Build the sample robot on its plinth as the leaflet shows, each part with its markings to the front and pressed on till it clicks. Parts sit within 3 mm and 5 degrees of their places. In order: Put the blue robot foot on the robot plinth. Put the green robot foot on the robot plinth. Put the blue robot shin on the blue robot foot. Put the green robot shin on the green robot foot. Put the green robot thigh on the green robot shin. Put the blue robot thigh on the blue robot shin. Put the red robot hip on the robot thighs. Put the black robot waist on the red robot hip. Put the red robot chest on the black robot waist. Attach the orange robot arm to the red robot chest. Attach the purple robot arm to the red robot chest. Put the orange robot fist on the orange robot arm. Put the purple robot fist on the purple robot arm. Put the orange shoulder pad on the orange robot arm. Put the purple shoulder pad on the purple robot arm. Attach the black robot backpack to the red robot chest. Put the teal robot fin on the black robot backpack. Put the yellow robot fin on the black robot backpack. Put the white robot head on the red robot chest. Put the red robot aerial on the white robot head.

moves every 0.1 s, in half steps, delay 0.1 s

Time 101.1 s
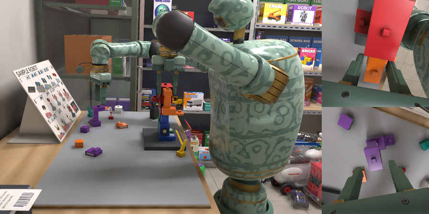C515 R439575550499600500443500582049e495521596 L508554498501600500600499509041e508500425

R501532499497500500500 L490454499500492500500
R500536500 L477444497500482500506
R501530501500502500500 L453458496500468500500
R501522501 L429486492500454500500
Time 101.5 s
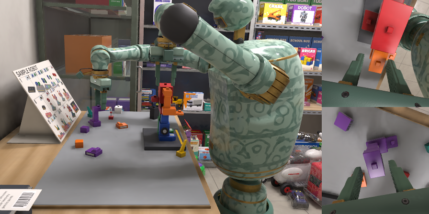C515 R439582550499600499443501582049e494525597 L505544497501600500599499515048e511495425

R501512499 L412522489500442500500
R500504500500500500460 L401550487500434500500
R500500500500500500460 L395570487499430501500
R500498500500500500466 L395580487500430503500
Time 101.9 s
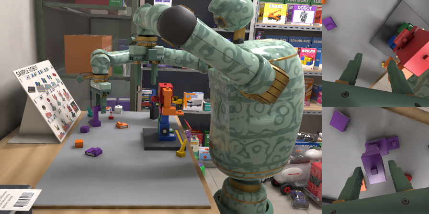C515 R439585550500600499443501582034e494527597 L486548495502600501584498554047e509498426

L397584488500430503500
L395584487499430501500
L397584488499432501500
L395584489499430504500
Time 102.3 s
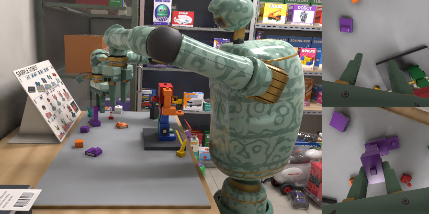C515 R439585550500600499443501582028e494527597 L463565492502600500544499590047e502510431

L398584489499432504500
L404582489500436503500
L422576491500448503500
L443562495499464504500
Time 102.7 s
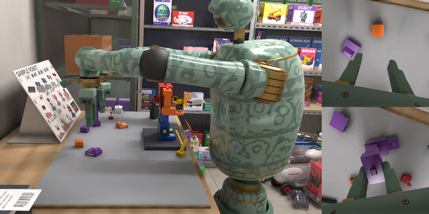C515 R439585550500600499443500582028e494527597 L441584489502600500494500600047e497524445

R503498500 L466544497499478504500
L487526499500490503500
L497514500
hold
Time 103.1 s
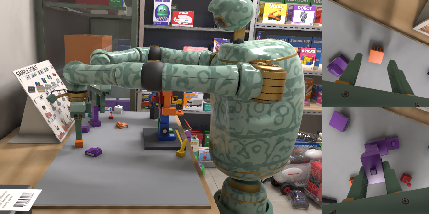C515 R439585550500600499443501582028e494527597 L432594488501600500475500597047e497532456

hold
hold
R504492499500502500500
R508482497500506500500
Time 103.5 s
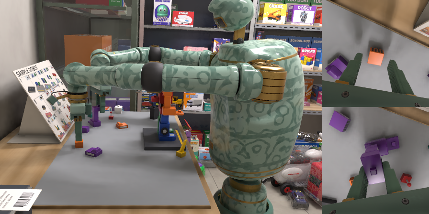C515 R439585550500600499443501582028e494527597 L432595488500600500475500597047e497532456

R524466493500520500500
R542450488500538500500
R565440483500556500500
R580432478500570500500
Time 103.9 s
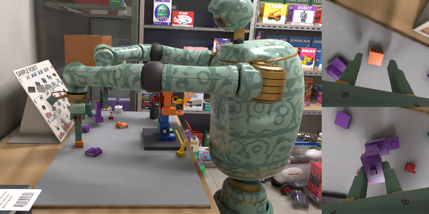C515 R444578548499600499457500590028e496524600 L432595488500600500475500597047e497532456

R589430475499578499500
R593430474499584499500
R595430472500584497500e509486511
R595430472500584497500
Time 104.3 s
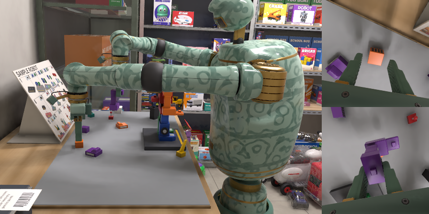C515 R463564543498600499514502599028e499518606 L432595488500600500475500597047e497532456

R595436472500584497500
R595446472500584497500
R592462472500584497500
R593478474499582499500
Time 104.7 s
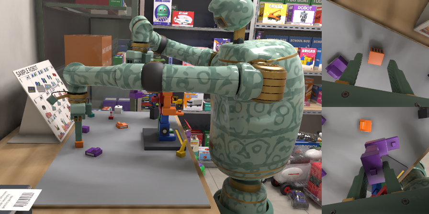C515 R483550538498600499570502571028e500515605 L432595488500600500475500597047e497532456

R586490475499574499500
R571498480499564496500
R551502486499546496500
R531506488499526499500
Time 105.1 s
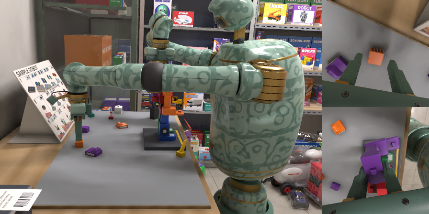C515 R501547533498600499598502521028e497518600 L432595488500600500475500597047e497532456

R515508490500512500500
R507510487
R504508482
R503504480
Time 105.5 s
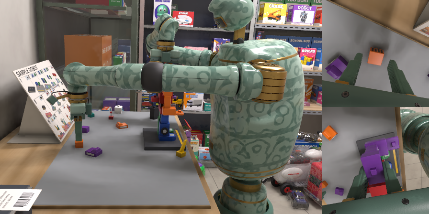C515 R505549530498600500600502509028e495521597 L432595488500600500475500597047e497532456

R503502486
hold
hold
R501498501
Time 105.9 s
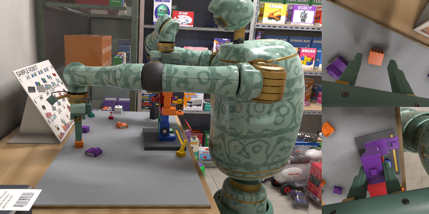C515 R505550527498600500600502509028e494521594 L432595488500600500475500597047e497532456

hold
R501500496
R501504493
R501504496501500499500
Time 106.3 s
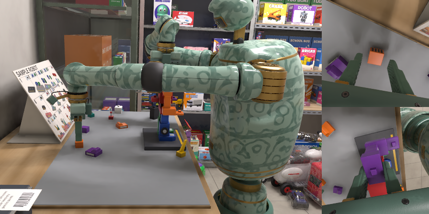C515 R505550527498600499600502509028e494521594 L432595488500600500475500597047e497532456

R501504499
R503506500
R503508500
R500506500
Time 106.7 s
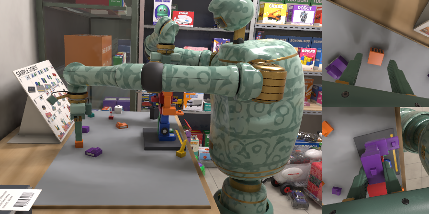C515 R506552527499600500600501509028e494522593 L432595488500600500475500597047e497532456

R500506500
hold
hold
hold
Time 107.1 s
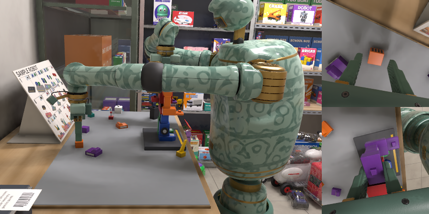C515 R505553527499600500600501509028e494523593 L432595488500600500475500597047e497532456

R503506500
R503514500
R500512500
hold
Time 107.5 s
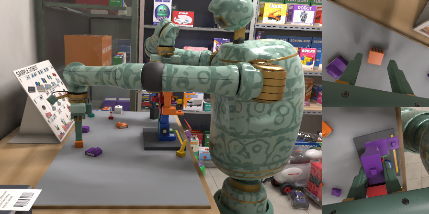C515 R506554527499600500600501509028e494523593 L432595488500600500475500597047e497532456

R501502499
R501494499
R501494499500500500500
hold
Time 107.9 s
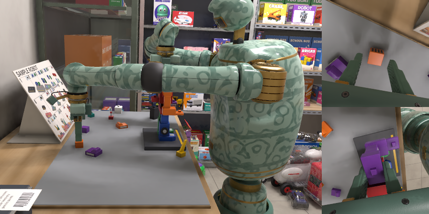C515 R505554527499600500600501509028e494523593 L432595488500600500475500597047e497533456

hold
hold
R503494500497500500514
hold
hold
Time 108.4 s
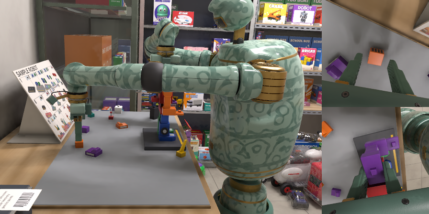C515 R506554526499600500600501509028e494523593 L432595488500600500475500597047e497532456

R500500500500500500500
hold
hold
hold
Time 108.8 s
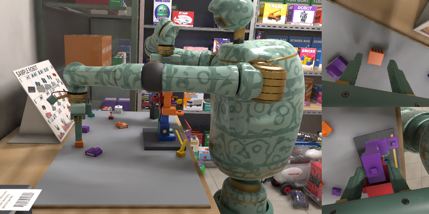C515 R505553527499600500600501509042e494523593 L432595488500600500475500597047e497532456

R503490500 L501506501500498500500
R500478500 L501514501
R497462500 L501520501500498500500
R494450500500502500500 L501522501
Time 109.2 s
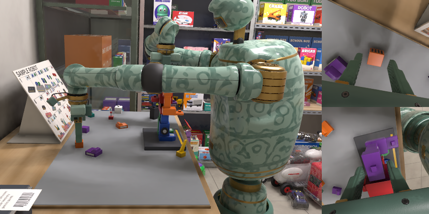C515 R505551527499600500600501509042e494521593 L432597488500600500474500597047e497533457

R477450500500504500500 L500520500
R455458500500506500506 L500514500
R428488502500510500500 L501506501
R409520501500514500500 L501502499499500501460
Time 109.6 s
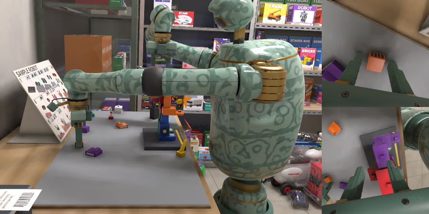C515 R500541527499600499600501506048e496513594 L432601488500600500473500596047e497536458

R401552501500514500500 L500500500500500500460
R397574499500514503500 L500498500500500500473
R395586501500514503500
R395592501500516503500
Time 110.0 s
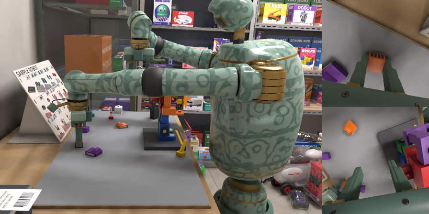C515 R478550526500600499600500496048e495517593 L432601488500600500473500596027e497536458

R401594501500514503500
R407592501500514503500e488560469
R421586501500512503500
R443572500499508501500
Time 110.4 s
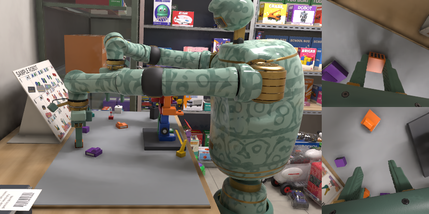C515 R455570527500600499599500484048e492529588 L432601488500600500473500596027e497536458

R469552500
R487530499500502503500
R497514497
R501504499
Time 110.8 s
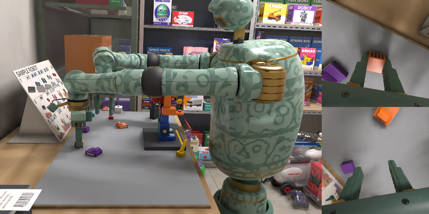C515 R447582527500600499598500480048e491536584 L432601488500600500473500596027e497536458

hold
hold
L503492500500502500500
L507480499500508500500
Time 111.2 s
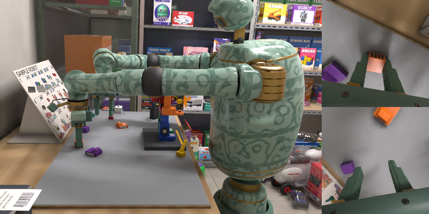C515 R447583527499600499598500480048e491536584 L432601488500600500473500596027e497536458

L518462493500522500500
L532448487500538500500
L551436483501556499500
L563428478500572497500
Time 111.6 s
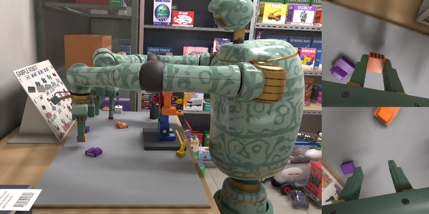C515 R447583527499600499598500480048e491536584 L436594487499600500490500600027e497530448

L569424475500582497500
L573424477500586497500
L575426475500588497500
L572432475500586497500
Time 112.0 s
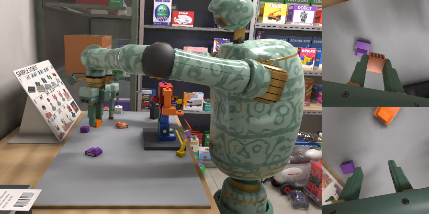C515 R447583527500600499598500480048e491536584 L450578482499600500548500587027e501517430

L571444477500586497500
L573456477499586499500
L572474475499586499500
L572490475500586497500
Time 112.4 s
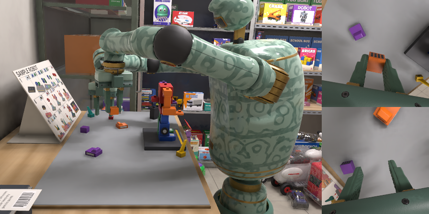C515 R447583527500600499598500480048e491536584 L466565477499600500592501539027e508507418

L571500477500586497500
L572506475499588499500
L572512475499586499500
L571514477500586497500
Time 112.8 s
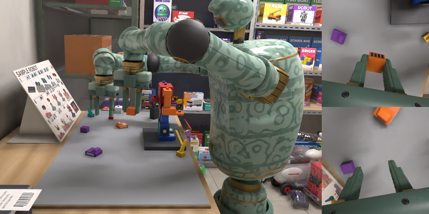C515 R447583527500600499598500480048e491536584 L482565472499600500596501474027e515505407

L571516477500586497500
L571518477499586499500
L571518477499584499500
L568518477499580499500
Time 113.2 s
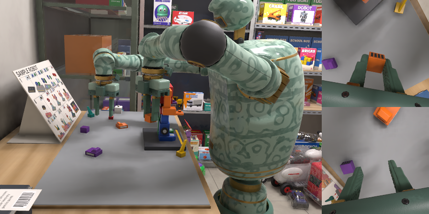C515 R447583526500600499598500480048e491536584 L497569467500600501560501420027e522506399

L555516481499566499500
L541512487499548499500
L523508494499528499500
R497500500 L508506497499512499500
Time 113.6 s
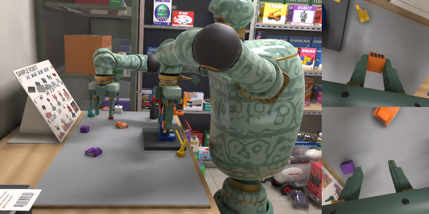C515 R447582526499600499598500480048e491536584 L509572462500600500514500401027e528507393

R487504502 L504502499
R475510500
R450520499
R429528500 L500500500
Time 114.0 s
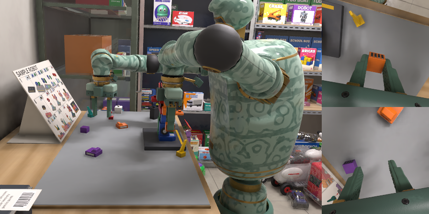C515 R444584526500600499598500480048e491536582 L511573462501600500509500400027e528507393

R431532502
R442532502
R465522502
R486512500
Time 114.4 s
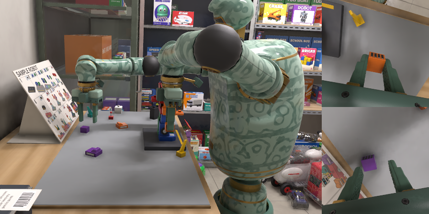C515 R429591527500600499598499480048e490537566 L510573462501600500509499400027e528507393

R494506500
hold
hold
hold
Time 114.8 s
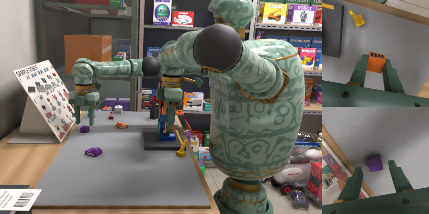C515 R427592526499600499598500480048e490538563 L510573462501600500509500400027e528507393

R501506501
R500514500
R500520500
R501522499
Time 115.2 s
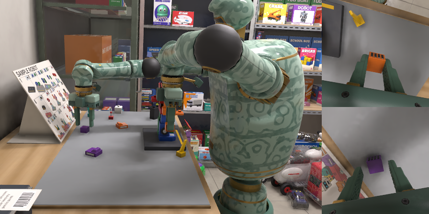C515 R427595527499600499598500480048e491539563 L510573462501600500509500400027e528507393

R501520499
R500514500500500500460
R500506500500500500460
R501502501501500501467
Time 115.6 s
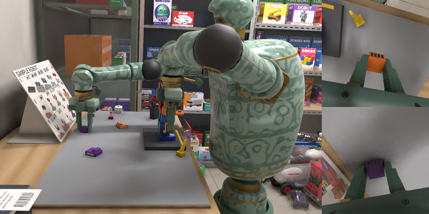C515 R427599526500600499598500480027e491541561 L510573462501600500509500400027e528507393

R501500501
hold
hold
R503494500500498500500
R504488501500494500500
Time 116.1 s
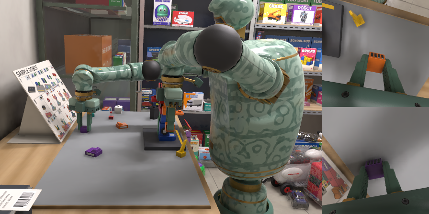C515 R427599526499600499598501480027e491541562 L510573462501600500509500400027e528507393

R509476503500478500500
R513464504500460500500
R521456504499442499500
R525454505499428499500
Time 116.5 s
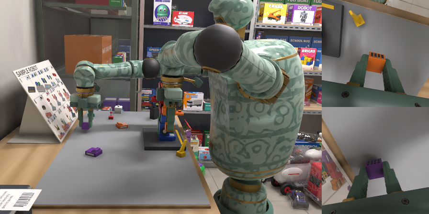C515 R429594527498600499600501497027e490539566 L510573462501600500509500400027e528507393

R530450507500418500500
R530450507501416499500
R530450507501414499500
R530450507501414499500
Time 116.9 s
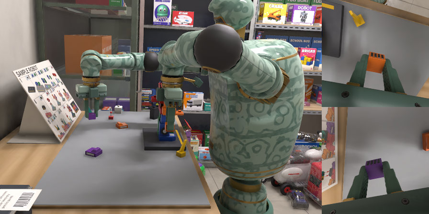C515 R435583528499600499584502555027e490532576 L510573462501600500509500400027e528507393

R530454507501414499500
R530458507499414499500
R530468507499414499500
R530478507501414499500e506484523
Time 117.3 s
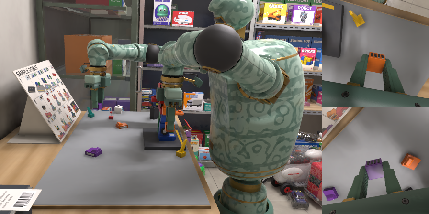C515 R441574530499600499531501595027e491524583 L510573462501600500509500400027e528507393

R530488507501414499500
R530496507500414500500
R530498507500414500500
R528498505500414500500
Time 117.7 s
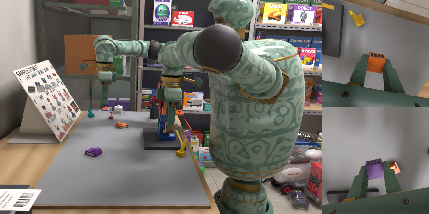C515 R448571531499600499466500594027e493521589 L510573462501600500509500400027e528507393

R528500505501416499500
R531500505500416497500
R530498507499414499500
R530498507500414500500
